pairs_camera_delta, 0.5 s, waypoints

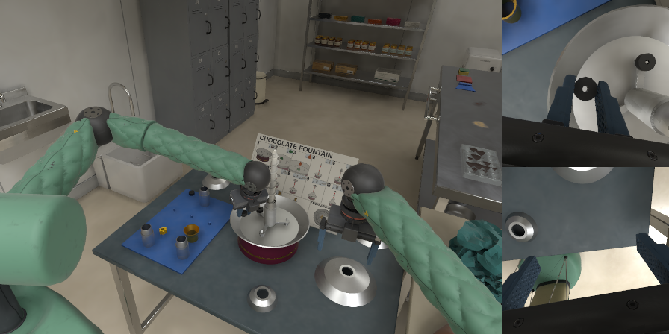R 235 212 820, -3 84 53, 93 22 -29, 110. L -23 150 1101, -17 59 78, 92 -19 35, 24. Base. Camera 885, 3 -84 -54

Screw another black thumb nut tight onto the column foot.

R: position x=+0 y=+0 z=+0 rotation rx=+0.0 ry=+0.0 rz=-0.1 | L: position x=+62 y=+38 z=-11 rotation rx=+7.1 ry=+22.0 rz=+15.8 grip=-24 | base forward=+0 left=+0 turn_left=+0.0
